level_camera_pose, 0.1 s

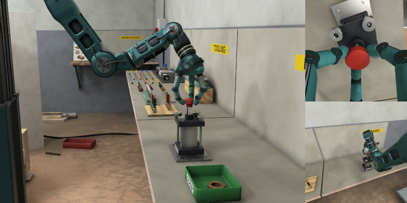R 130 240 1218, 1 100 0, -74 1 67, 32, tips 0 -22 151, 23 13 151, -21 12 151. Base. Camera 433, 0 20 98, 100 1 0
R532560554501600500426501567032t500500500i500500500m500500500 B500500500

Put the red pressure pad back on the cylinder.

R532564554500600500426500567018t500524487i470483482m531484480
